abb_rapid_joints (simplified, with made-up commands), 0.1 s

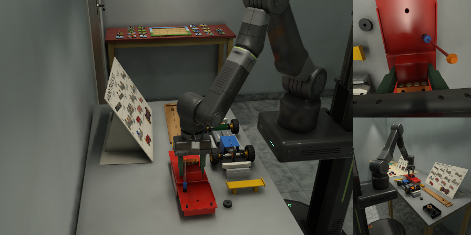R joints -34 48 90 0 42 123, 503 223 79, 0 0 -100, 100 2 0, 55. Torso joints 446. Base. Camera 673 1165 776, -11 -88 -47, -99 13 0
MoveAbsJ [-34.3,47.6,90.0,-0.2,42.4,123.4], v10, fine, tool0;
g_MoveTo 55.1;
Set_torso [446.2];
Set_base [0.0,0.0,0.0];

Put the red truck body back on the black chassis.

MoveAbsJ [-33.9,42.1,91.6,-0.2,46.1,123.0], v300, fine, tool0;
g_MoveTo 43.3;
Set_base [0.0,-0.1,0.0];
